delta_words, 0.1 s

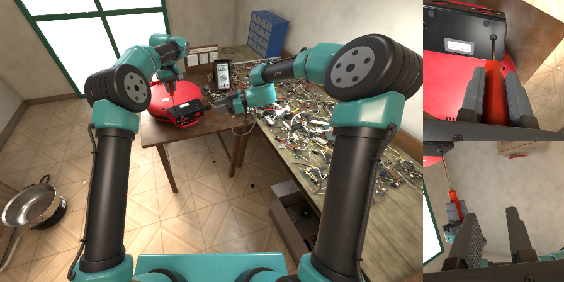R 29 458 595, -92 38 7, -8 0 -100, 29. L -196 459 745, 1 100 1, -87 1 -50, 21. Camera 739, 0 75 66, 100 0 0

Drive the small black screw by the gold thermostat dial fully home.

R right 0 L left 1 down 16 away 1 cw 19 close 21
